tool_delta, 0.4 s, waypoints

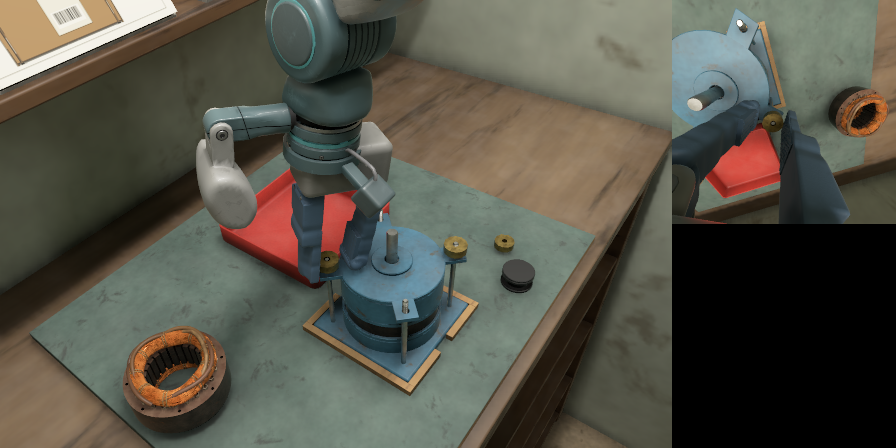R -47 422 414, -13 99 -5, -92 -14 -36, 31. Camera 545, -4 66 75, 100 6 0

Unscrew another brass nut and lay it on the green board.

R489496499500485605500
